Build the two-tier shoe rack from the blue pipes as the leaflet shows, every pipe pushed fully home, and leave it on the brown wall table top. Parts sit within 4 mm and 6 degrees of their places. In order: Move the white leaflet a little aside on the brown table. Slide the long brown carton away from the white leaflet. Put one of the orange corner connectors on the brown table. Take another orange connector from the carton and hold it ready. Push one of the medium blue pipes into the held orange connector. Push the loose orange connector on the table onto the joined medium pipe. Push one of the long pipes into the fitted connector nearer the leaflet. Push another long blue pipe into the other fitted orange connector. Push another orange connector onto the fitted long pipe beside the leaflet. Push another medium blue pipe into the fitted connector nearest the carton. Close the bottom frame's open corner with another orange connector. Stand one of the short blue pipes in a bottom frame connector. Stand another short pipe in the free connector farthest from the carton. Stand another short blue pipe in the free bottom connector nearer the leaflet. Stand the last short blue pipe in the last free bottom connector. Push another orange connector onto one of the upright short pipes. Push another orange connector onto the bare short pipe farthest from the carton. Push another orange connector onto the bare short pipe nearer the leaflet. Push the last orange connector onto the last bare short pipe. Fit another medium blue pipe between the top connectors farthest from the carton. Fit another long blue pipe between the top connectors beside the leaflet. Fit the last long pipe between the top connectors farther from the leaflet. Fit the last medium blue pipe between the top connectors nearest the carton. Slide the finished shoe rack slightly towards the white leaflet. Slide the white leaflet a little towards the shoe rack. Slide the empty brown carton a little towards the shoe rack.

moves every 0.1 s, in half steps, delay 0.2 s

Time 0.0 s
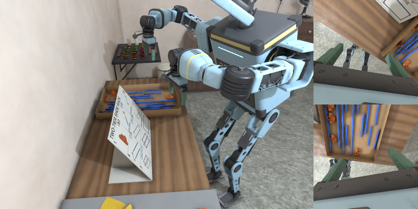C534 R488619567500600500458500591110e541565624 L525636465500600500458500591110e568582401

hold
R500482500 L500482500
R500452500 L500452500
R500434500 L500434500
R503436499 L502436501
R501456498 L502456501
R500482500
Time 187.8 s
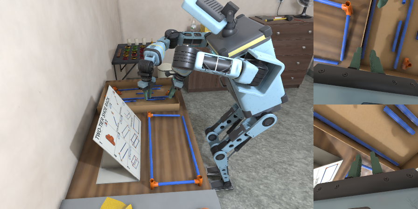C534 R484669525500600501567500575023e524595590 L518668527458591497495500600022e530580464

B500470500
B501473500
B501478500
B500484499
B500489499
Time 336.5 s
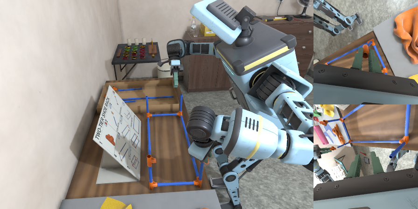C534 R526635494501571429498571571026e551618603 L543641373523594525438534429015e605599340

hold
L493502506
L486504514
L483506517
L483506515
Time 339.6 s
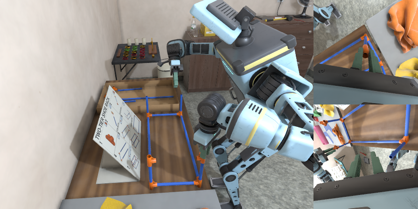C534 R526635494501571429498571571026e551618603 L543646380500600500434500425015e608601340

L500506500
hold
hold
L501504498
L501502498500500500510
L500502500500500500508
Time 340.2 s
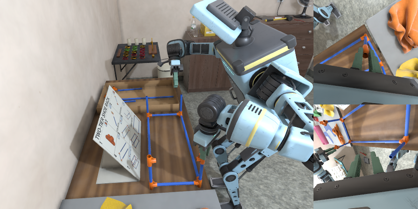C534 R526635494501571429498571571026e551618603 L543647380500600500434499425015e608601340

hold
hold
R500498500 L500496500
R500484500 L500482500
R500470500 L500466500
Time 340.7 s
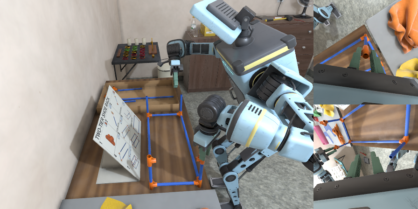C534 R526635494501571429498571571026e551618603 L543647380500600500434500425023e608601340

R500466500 L500456500
R500470500 L500454500
R500482500 L500456500
L500462500
L500480500
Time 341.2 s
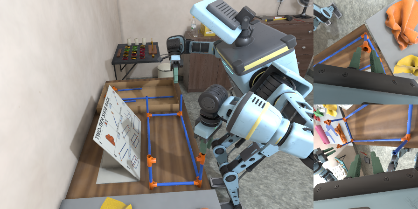C534 R526627494501571429498571571026e550614602 L543636380499600500434499425023e606599340

L500494500
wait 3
B501499500
B502496500
B503494500
R499500502 B504491500
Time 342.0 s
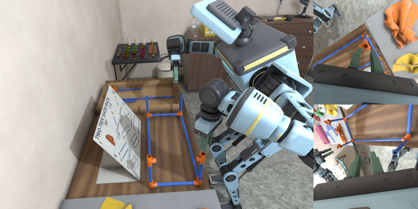C534 R526627494501571429498571571026e549614603 L543634380500600500434500425023e605598341

B505489500
B506486500
B507484500
R499500502 B508481500
B509479501
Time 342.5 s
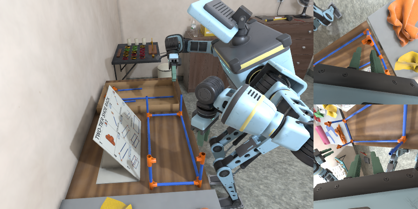C534 R524627499501571429498571571026e547614607 L540634385500600500434500425023e603598345

B511477501
B512476500
B512474500
B512471500
B513469501
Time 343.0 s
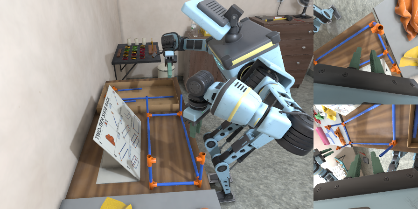C534 R517627513501571429498571571026e540614622 L534634398500600500434500425023e596598360

B514468501
B515467500
B516466500
B516464500
B516463501
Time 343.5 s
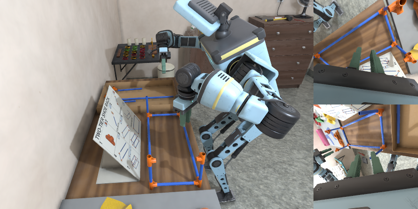C534 R510627528501571429498571571026e533614636 L527634414500600500434499425023e590598374

B517462501
B517462500
B517462500
B518461501
B518461501
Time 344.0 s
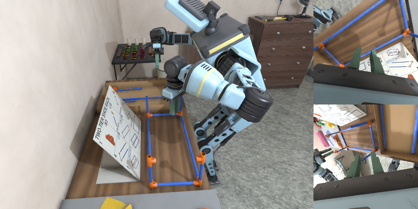C534 R499627550502571429498571571026e521614660 L516634436500600500434499425023e578598398

B518461500
B517461500
B517461501
B517461501
B517462500
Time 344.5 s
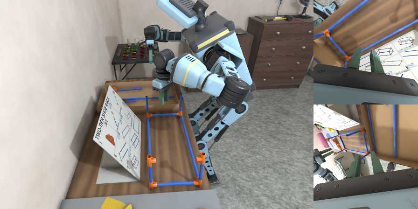C534 R490627569502571429498571571026e513614677 L507634455500600500434500425023e570598416

B517463500
B516464500
B515465501
B515467501
B515468500
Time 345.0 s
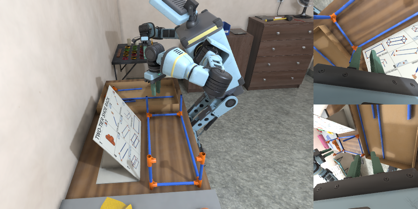C534 R479628592502571429498571571026e501614702 L496634478500600500435500424023e559598440

B514470500
B513471500
B512473500
B511475500
B510477501
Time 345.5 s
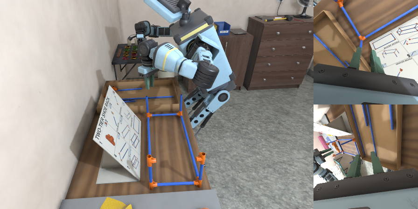C534 R471627608502571429498571571026e493614718 L488634495500600500435499424023e551598456

B509479501
B508481500
B507483500
B507486500
B506489500
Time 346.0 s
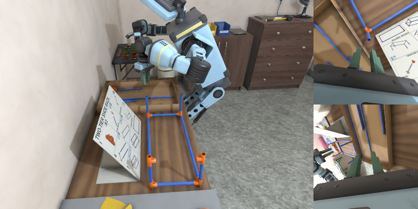C534 R465627620502571429498571571026e487614729 L483634506500600500435499424023e546598467

B504491500
B503493500
B502496500
hold
hold
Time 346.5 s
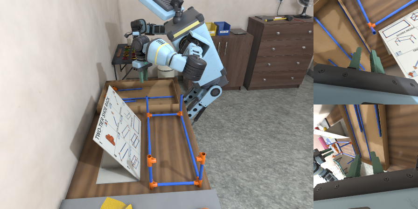C534 R463627625502571429498571571026e485614733 L481634511500600500435499424023e544598472

hold
hold
hold
hold
hold
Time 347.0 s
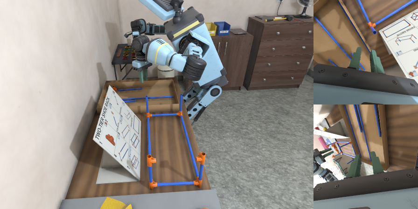C534 R463627625502571429498571571026e485614733 L480634511500600500435499424023e544598472

R500470500 L483510521500508500500
R501442503500504496500 L463522546500516500500
R502442507501520481500 L448532563500520500500
R504456512501536464497 L440536573500524500500
R507470516500544455500 L438536577500526500500
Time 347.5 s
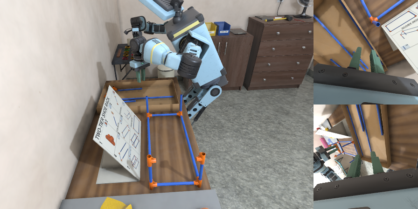C534 R463618626502571430507570571026e484610733 L473638520500600500427500431023e534595474

R506482517500548451500 L438536577500526500500e412480534
R506490517500550451500 L438536577502526501500e410482544
R506492517502550451500 L438536577502526501500e415488547
R508496518502548449500 L438536577499526502500e414494555
R508498518501548449500 L436536576499526502500
